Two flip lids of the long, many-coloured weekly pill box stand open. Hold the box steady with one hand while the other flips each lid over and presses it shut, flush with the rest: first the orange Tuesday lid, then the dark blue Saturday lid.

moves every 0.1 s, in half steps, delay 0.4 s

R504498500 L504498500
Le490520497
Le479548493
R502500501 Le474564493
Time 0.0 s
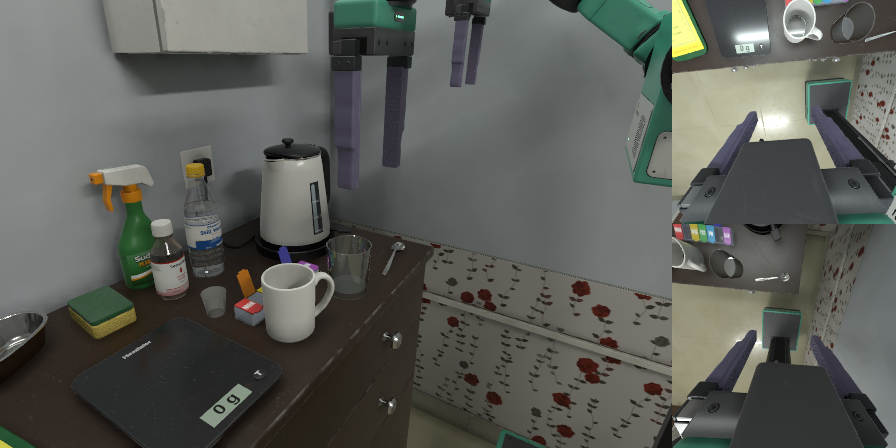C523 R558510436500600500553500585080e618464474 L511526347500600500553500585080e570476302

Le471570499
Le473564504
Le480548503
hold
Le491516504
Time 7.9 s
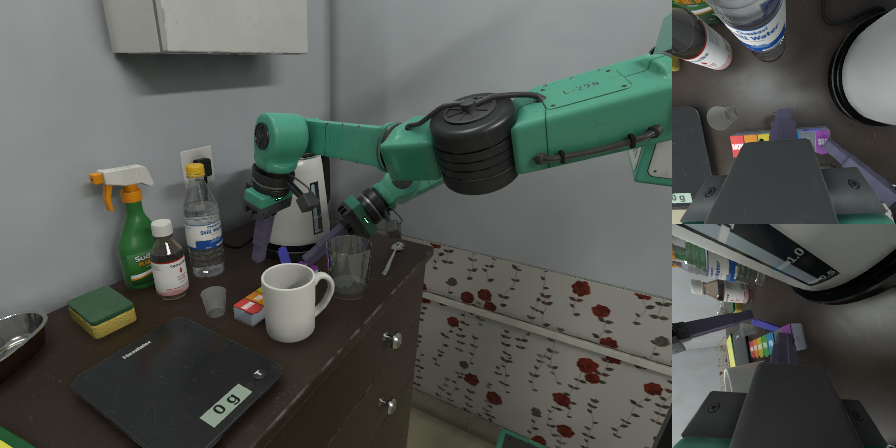C523 R488589419423558473550581531000e600530451 L467585414475596513552502585000e542522364

L549510467490500481500
L542522472493500483500
L531530480495500488500
L517530489497500494500
L506528497
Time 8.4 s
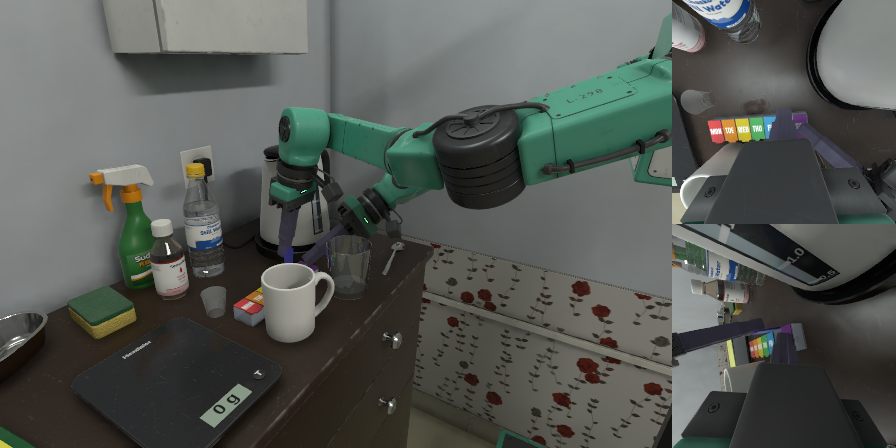C523 R488589419423558473550581531000e600530451 L479585416483598509552502585000e543525359

L502526501
L500530500
L500528500
hold
hold
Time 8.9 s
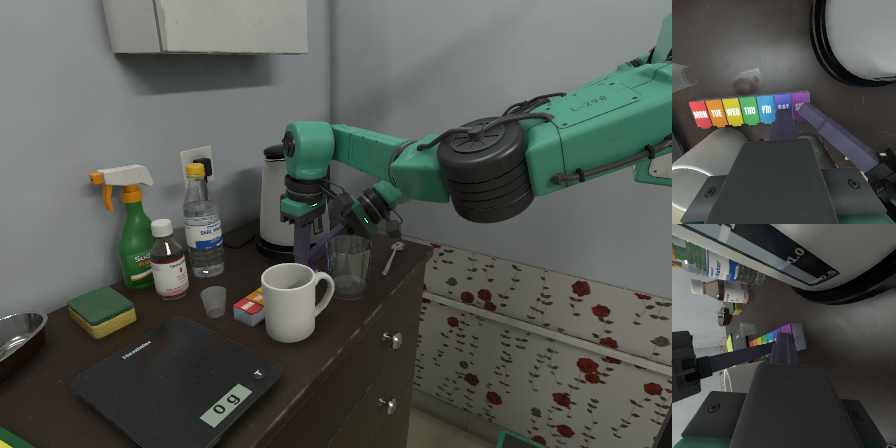C523 R488589419423558473550581531000e600530451 L486590411492600504552501585000e544527356

hold
L500516500
R500506500 L500502500
R500494500 L501474498
R502476501 L502440496
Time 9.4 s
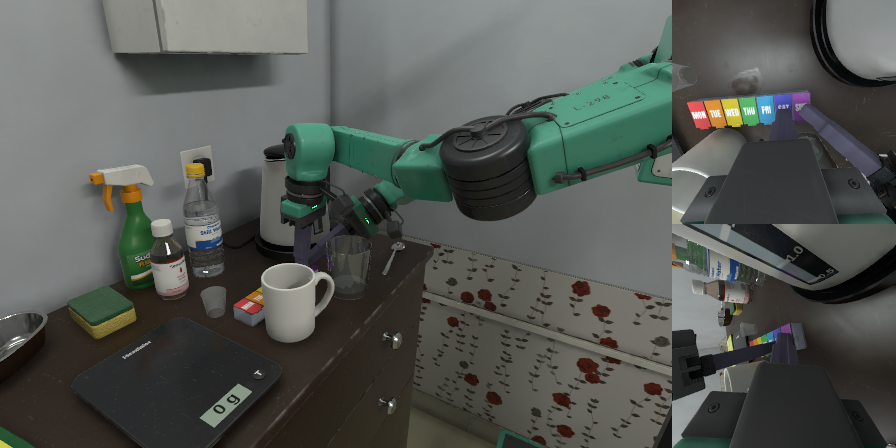C523 R488589419423558474550581531000e600531451 L486591411492600504552501585000e544527358

R513448505500500500500 L506416485e486470470
R529426513 L515406476
R543414520 L520404470
R551406524501500498540 L520410465500500500540
R550410522501500498540 L516420465499500497540
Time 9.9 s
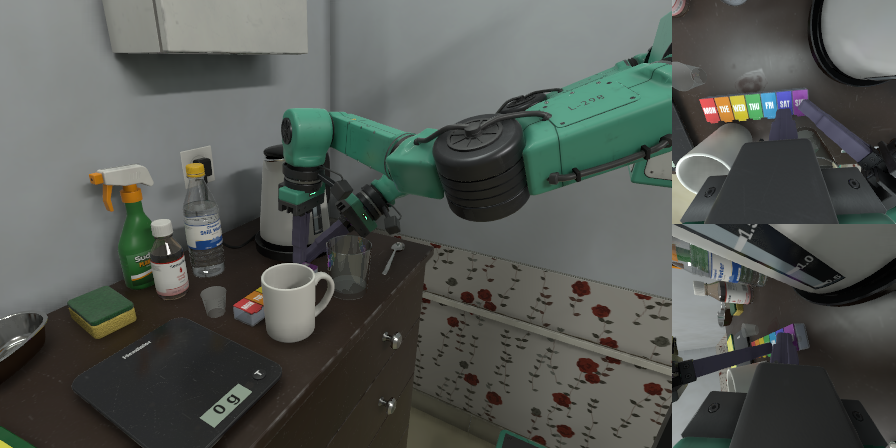C523 R487587419423559473551580531000e599528454 L485583411492600504552500585000e543526355

R544420519499498497540 L511430470499500497540
R534440513499498497540e524452528 L510450481500500500540
R523460508500500500540e515468515 L508470489500500500540
R512480504500500500531e507492508 L504486493
Re503502504
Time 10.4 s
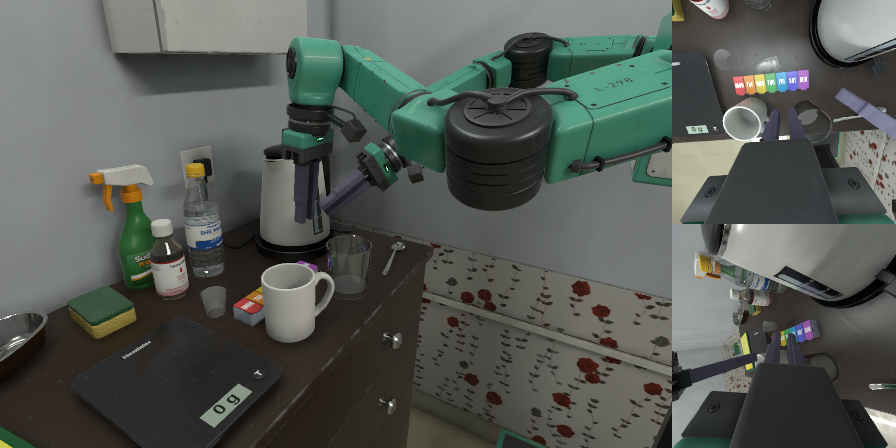C523 R498563425423558474550581531024e601500471 L489559402492600504552500585027e541519344

hold
hold
L504498500
R505498498
hold
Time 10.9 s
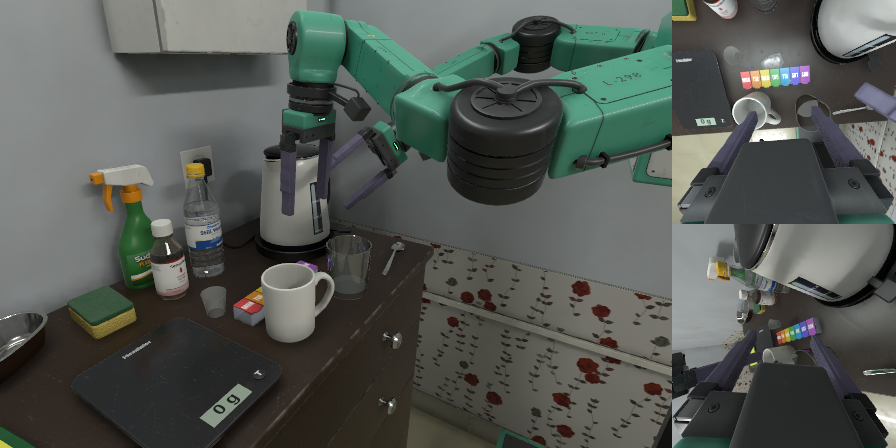C523 R501556427424559473551580531080e604492476 L490554400492600505552500585080e540516342

hold
hold
hold
hold
hold
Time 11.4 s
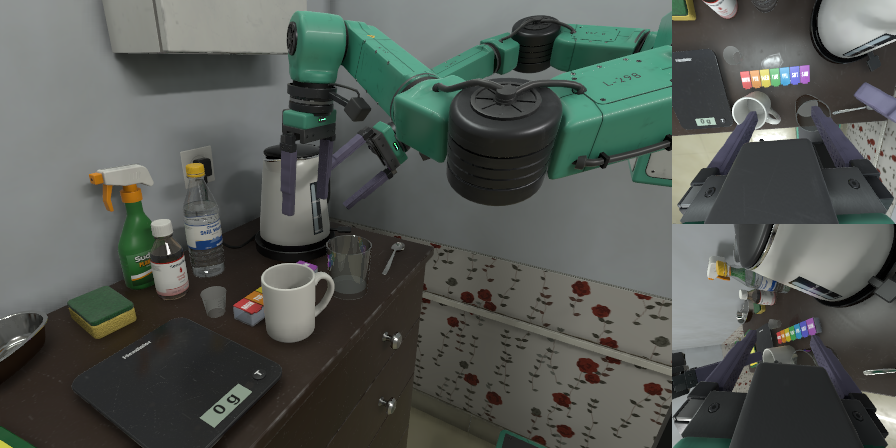C523 R501556427424559473551580531080e604492476 L490554400492600504552500585080e540517342

hold
hold
hold
hold
hold
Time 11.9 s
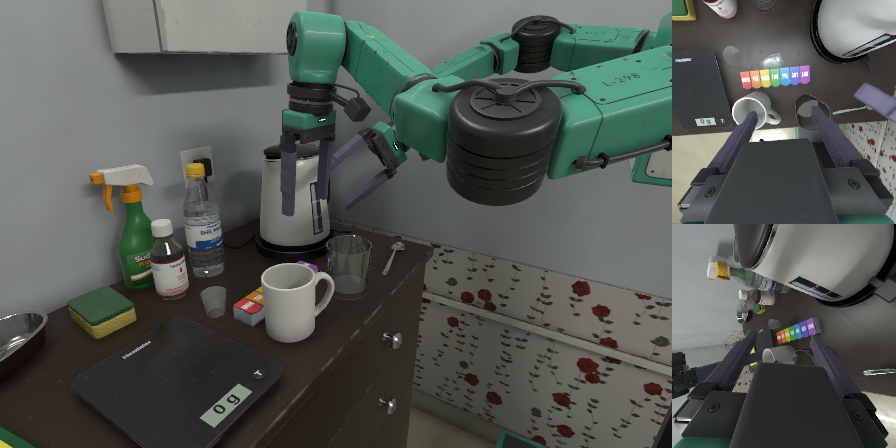C523 R501556427424559473551580531080e604492476 L490554400492600504552500585080e540517342

done
